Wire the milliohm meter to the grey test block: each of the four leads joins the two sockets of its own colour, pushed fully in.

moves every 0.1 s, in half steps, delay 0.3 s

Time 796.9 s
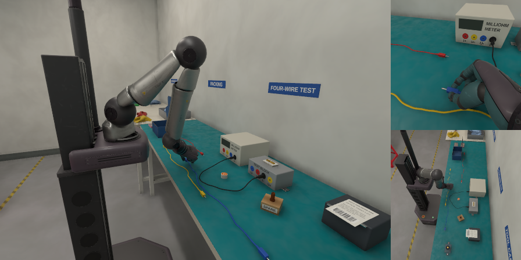C516 R489602479477581555592500538002t515534624i516557626m507545563r490542557l479541552e496482413

R521456584500546500500
R538474559500560500500
R554490531500568500500
R561500508500570500500l500500501
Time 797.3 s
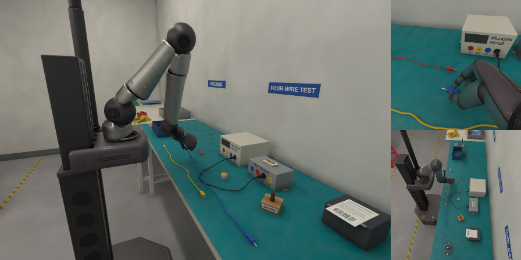C516 R489591493483581557596500529002t515534624i516557626m507545564r490542557l478542552e488470426

R563506493500572500500t501509498i501491497
R561508483500572500500t502510497i502490496m500500499r500501499l500500499
R559510479498572499500t502511497i502488496
R558512477498572499500t501513496i502487495
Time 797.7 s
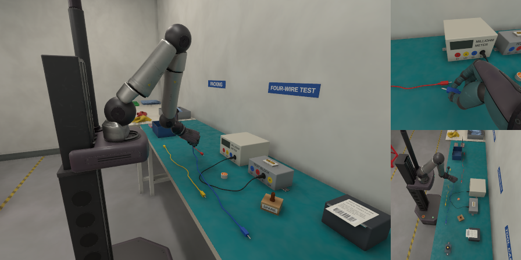C516 R499589499505580559600501491002t515534624i516557626m507545564r490542558l478542552e484466443

R559514475498572499500t501514495i502486495m500500499r500500499
R560516473500574500500
R561516471500572500500t502514495
R561518471500572500500e528538524
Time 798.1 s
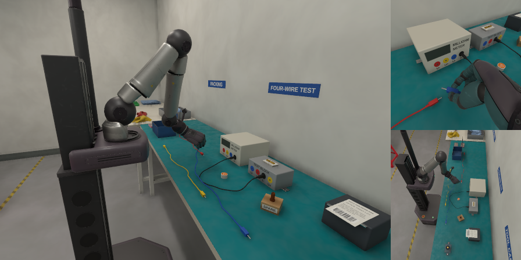C516 R510591496528580552587501451001t515535624i516556626m507545564r490543557l478542551e484469452

R565520472500570500500t502511497i502488496
R569522473500562500500t501507498i501492497
R572526475500550500500t501505499i501493498m500500501
R569528481499534502500i501494498r500500501l501500501
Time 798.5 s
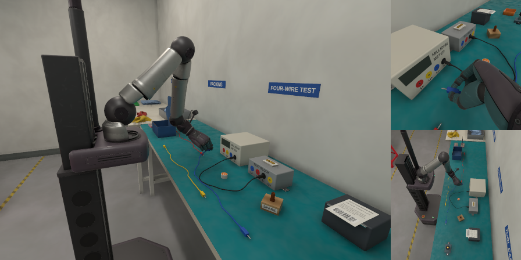C516 R521594491548580536560501420001t515535624i516557626m507545563r490543556l478542551e487474458

R561528488m500500502
R546522495t501507498
hold
hold
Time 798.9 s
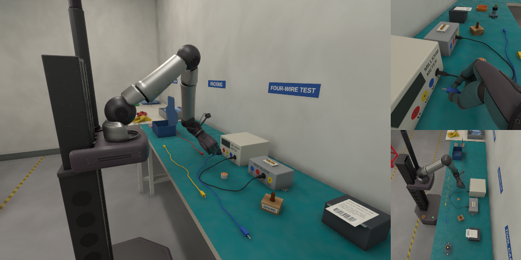C516 R534598487555581521535501406002t515534624i516557626m507545564r490543557l478542551e493481459

R501500498501500498500
hold
hold
hold
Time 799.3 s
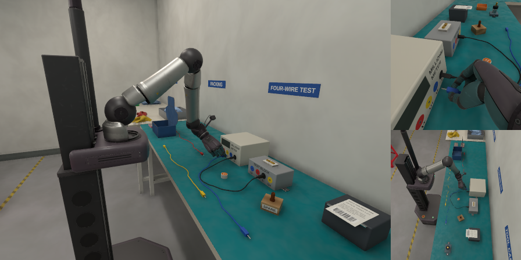C516 R538601487555581520534501406002t515534624i516557626m507545565r490543557l479542552e495484459

R504498500499500502500
R512496504
R515496506
R515498506
R513498505
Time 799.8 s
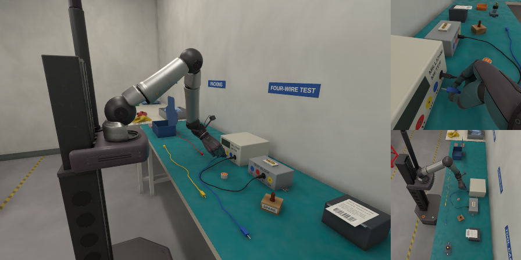C516 R539601487556581520534500406002t515534624i516557626m507545565r490543557l479542552e495484460

R512500504
R510498503500502500500
R508498502500504500500
R507498504500506500500
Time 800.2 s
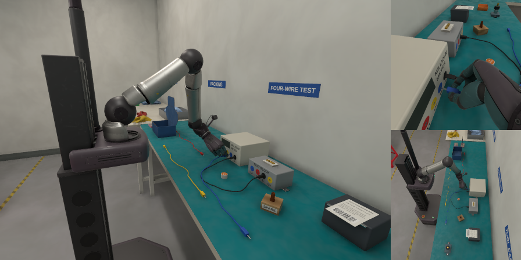C516 R541600488555581520534500406002t515534624i516557626m507545565r490543557l479542552e496485460

R507498504500508500500
R507498504500508500500t502507498i501492497r500499501
R507498504500506500500t502508498i501491497m500500499r500499500
R505500503500504500500t503509497i502489496r500500499
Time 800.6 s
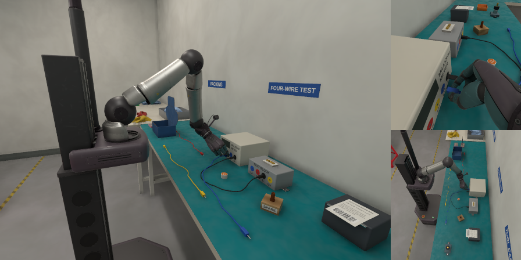C516 R543600489555581519532500405002t515535624i516557626m507545565r490543557l479542552e496485460

Rt503511497i502488496m500500498l500500499
Rt503512496i502487495
Rt503513496i502486495
hold
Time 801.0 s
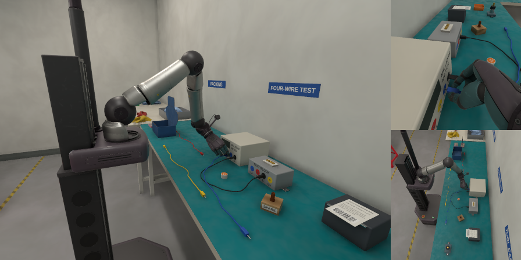C516 R544601489556582516528500404001t515535624i516557626m507545564r490542557l479541552e496487461

hold
R502498501t505523491i505476489m500500501l500500501
R503498504t506534483i507465480
R506498506501502498500t507536481i508463478
R507498508m500500499
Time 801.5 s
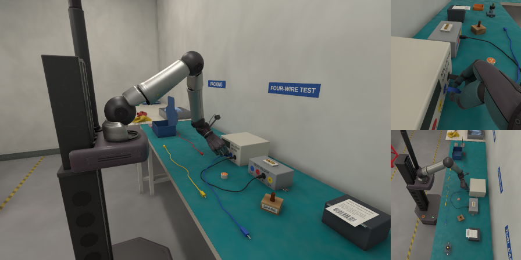C516 R544601489556582516528500404001t515535624i516557626m507545563r490543556l478541551e496487461

R509498509500504500500t507535481i508462477l500500499
R509498512
R513498514503504499500
R513498514
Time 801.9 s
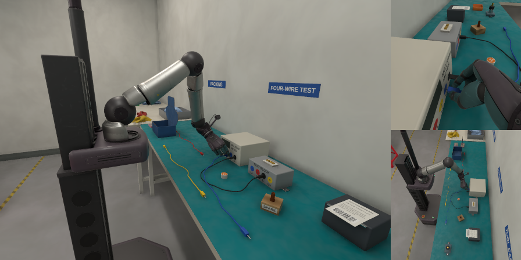C516 R544601490556581515527500404000t514537623i516557626m507545564r490543557l478541552e497487461

R514498517503502499500t509532483r499501499
R514498517501502498500
R513498518501502498500
R513498518501502498500
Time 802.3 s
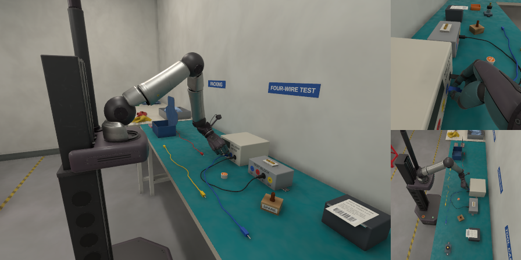C516 R545601491556582514524500403000t513539622i516559626m507545563r490543556l478541551e497488462

Rt509528485i509458476
Rt507529484
hold
hold
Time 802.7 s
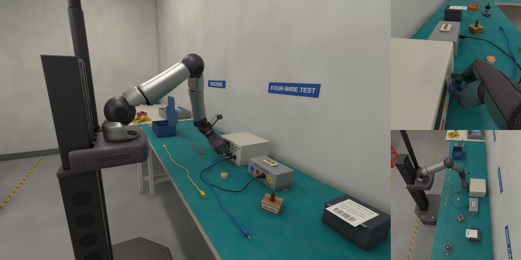C516 R546601492556582512522500402000t512542621i515562626m507545563r489543556l478541551e497489463

hold
hold
R504498509t505514494i504475491
R501498507t500499500i500499500
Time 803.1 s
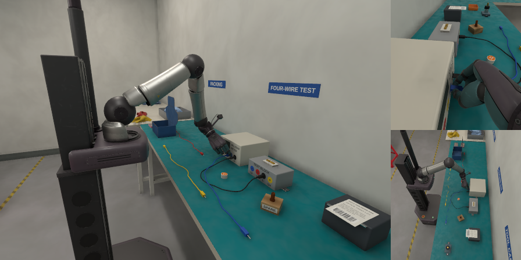C516 R546601492557582512521499402000t510544621i515563627m507545563r489543556l478541551e497490463

R497498505t500498500i500502500
R494498503t501495500i500503499
R491494500t502490502i500502499m500500502r500499502l500500501
R489488494t503489503i500498498m500497504r501496504l501497503
R484476483t504491503i501496498m500499509r500499505l501498505
R480464466t503494502i501494498m500498505r500497505l501499503
